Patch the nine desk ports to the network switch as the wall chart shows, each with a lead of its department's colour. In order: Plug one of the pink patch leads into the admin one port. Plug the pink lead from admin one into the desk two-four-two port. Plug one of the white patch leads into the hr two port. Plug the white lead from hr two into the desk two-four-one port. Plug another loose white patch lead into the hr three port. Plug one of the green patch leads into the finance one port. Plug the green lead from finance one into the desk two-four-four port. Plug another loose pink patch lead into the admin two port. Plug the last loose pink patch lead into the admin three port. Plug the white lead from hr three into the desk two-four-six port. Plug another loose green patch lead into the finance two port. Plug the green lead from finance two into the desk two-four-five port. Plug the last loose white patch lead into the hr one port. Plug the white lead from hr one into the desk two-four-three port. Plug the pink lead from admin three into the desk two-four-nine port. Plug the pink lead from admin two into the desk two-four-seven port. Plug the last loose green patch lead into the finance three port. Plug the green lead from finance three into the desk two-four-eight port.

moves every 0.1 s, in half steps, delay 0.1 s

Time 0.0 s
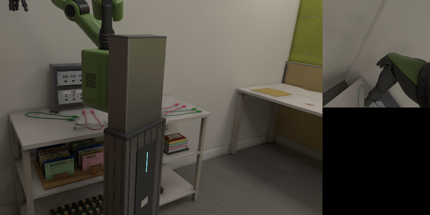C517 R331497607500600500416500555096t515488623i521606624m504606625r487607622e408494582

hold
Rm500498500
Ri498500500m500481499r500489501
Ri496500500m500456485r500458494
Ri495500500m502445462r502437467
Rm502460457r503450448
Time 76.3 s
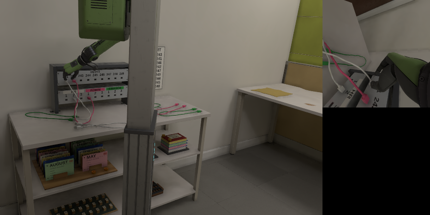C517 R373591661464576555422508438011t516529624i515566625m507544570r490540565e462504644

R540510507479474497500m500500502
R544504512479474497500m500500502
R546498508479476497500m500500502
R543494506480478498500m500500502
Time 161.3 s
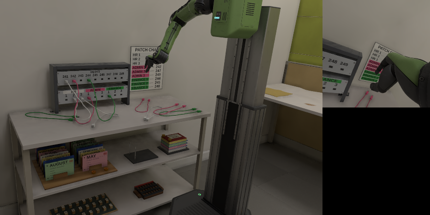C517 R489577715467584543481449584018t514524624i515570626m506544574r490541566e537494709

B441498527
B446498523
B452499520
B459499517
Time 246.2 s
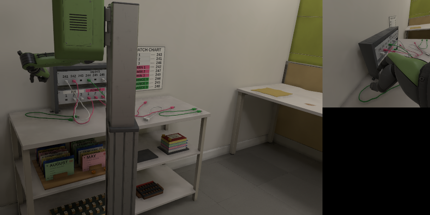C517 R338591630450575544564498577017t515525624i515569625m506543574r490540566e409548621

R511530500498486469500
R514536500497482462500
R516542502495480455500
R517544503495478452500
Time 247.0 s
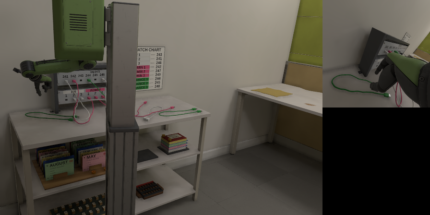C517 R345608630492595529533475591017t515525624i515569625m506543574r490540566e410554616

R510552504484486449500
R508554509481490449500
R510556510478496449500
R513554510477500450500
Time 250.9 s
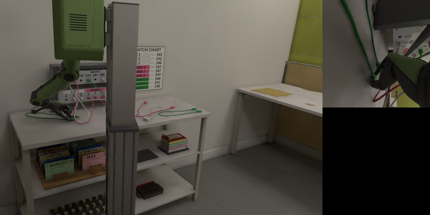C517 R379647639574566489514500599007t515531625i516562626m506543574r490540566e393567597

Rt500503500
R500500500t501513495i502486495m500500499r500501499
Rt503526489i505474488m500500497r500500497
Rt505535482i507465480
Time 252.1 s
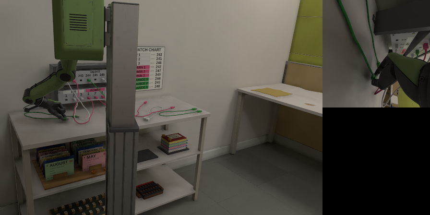C517 R370644632572567486518502598002t514534624i516558625m506544567r490541558e390567596

R479494423500518497500m500500497r500501499
R483498422500520494500
R485500420500522492500
R485502420499524487500t506535483m500501499r499501499
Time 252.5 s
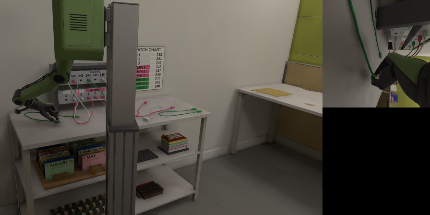C517 R366643615572566476531501595002t515535624i516558625m506544563r490542556e385569589

R486504425499524487500
R486504428500520489500
R489508439502514496500
R491514450501506501500
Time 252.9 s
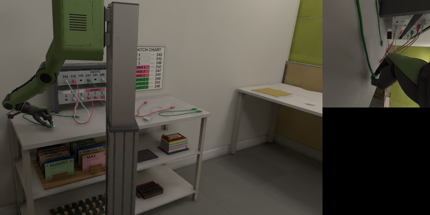C517 R363643599572560465545498589002t515534624i516558625m506545563r489543555e374568579

R495514466503502506500
R496512476503500506500
R499508487501498504500
R499504496
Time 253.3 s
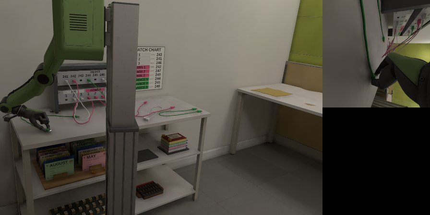C517 R362646592569563465547498588002t515534624i516558625m506545563r489543555e372568575

hold
hold
Rt504527488i505473487
Rt501510497i501490497
Rt500499500i500501500
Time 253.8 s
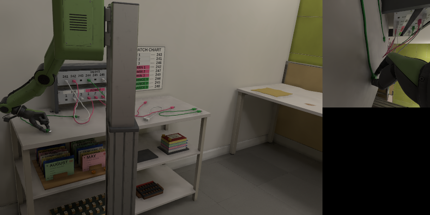C517 R362646592569563465546498589003t515534624i516559625m506545563r489543555e373569574

Rt500498500i500502500
Rt500497500i500503500
Rt500496500i500503500
Rt500490500i500511500m500499505r500498505
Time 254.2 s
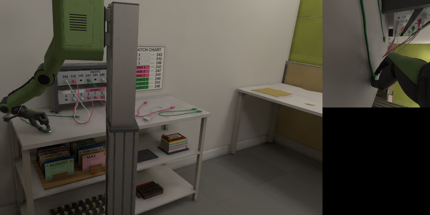C517 R362646592569563465546498589007t515531624i516562626m506545563r489543555e373569574

Ri499509500m500499504r501499505
Rt500495500m500499507r501500506
Rm500500506r500499506
Rm500500506r500499505
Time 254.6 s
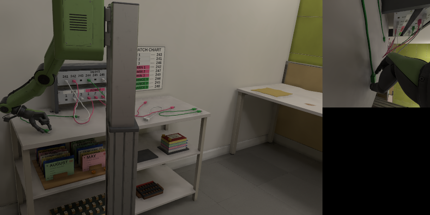C517 R362646592569563465546498589020t515522624i515572626m506543569r490542562e373569574

Rm500500503r500499503
Rm500500502
hold
hold
R496490504497504494500t500499500i500500499
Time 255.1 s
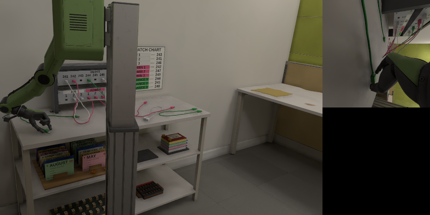C517 R362646592569563465546498589020t515522624i515572626m506543574r490540566e373569574

R491478511496506490500
R488466528495508489500
R493466548495506491500
R501478576496498501500
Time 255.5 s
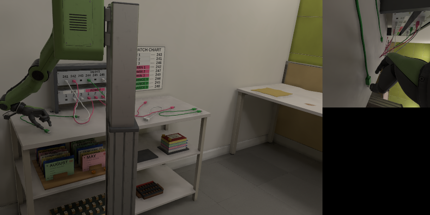C517 R360641596571557460550498587021t515522624i515572625m506543574r490540566e367565575

R511494598500486508500i500501500
R516500609501480513500t501505499i501496500
R513496609503476514500t500501500i500499500
R510490606504474513500t500506499i500495499
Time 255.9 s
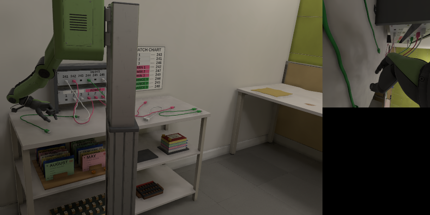C517 R362639617571561466541502591018t515524624i516570625m506543574r490540566e370563585

R509484605505472511500t500498500i499501500
R511482601505470509500t500503500i500497500
R515484594506472506500t500498501i500501501
R525496573503480503500t500504500i500497500
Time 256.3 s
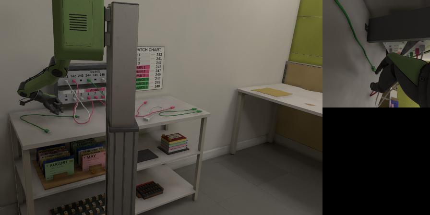C517 R364636639572568483521501598016t515525624i515569625m506543574r490540566e381562597

R533510554503490500500t500499500i500501500
R533516535501496499500t500499500
R526512522501498499500
R515506510
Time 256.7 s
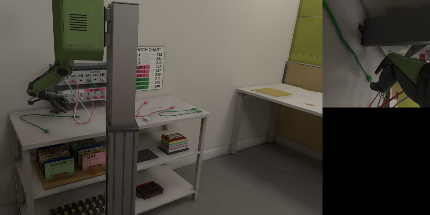C517 R371638650573568489515500599016t515525624i515569625m506543574r490540566e385561601

hold
R500500500
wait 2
R511508500500496500500
R521518502500494500500
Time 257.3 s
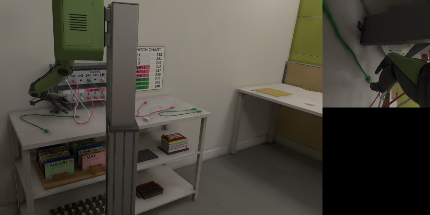C517 R373639651573568491513499599017t515525624i515570625m506543574r490540566e386562602

R527524502500492500500t500505499i500496499
R527524502501490501500t500501500i499498500
R525522503501492501500t500505499i500496499
R521518502500494500500t500499501i500500501
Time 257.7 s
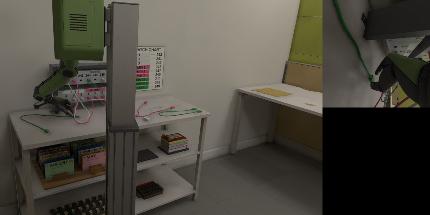C517 R378644652573568495508499600014t515527624i515568625m506543574r490540566e391563602

R516514502500494500500t501504499i501497499
R511510500t500498501i500501501
R506506500500498500500
hold
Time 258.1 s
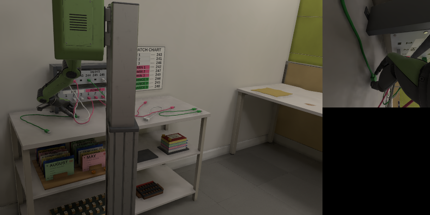C517 R381646652573568497504500600012t515528624i516567625m506543574r490540566e395564602

Rt500499500
hold
Rt500506500i500495500
Ri500494500
Ri500494500
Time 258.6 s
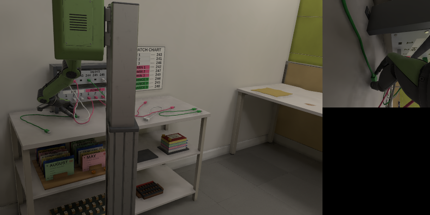C517 R381647652573568497504500600010t515529625i515565626m506543574r490540566e395564602

Rt500505500i500493500
Rt500505500i500494500
Rt500502499i500497499
Rt502514495i503485494m500500499r500500499
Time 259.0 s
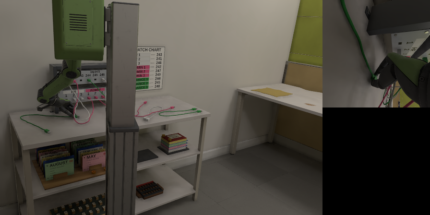C517 R381647652573568497504500600004t515533625i515561627m506543574r490540566e395564602

Rt503527488i505473487m500500497r500500497
Rt505536482i507466481
Rm500500497r500500497
R499500499t505534483i506466481m500500497r500500497
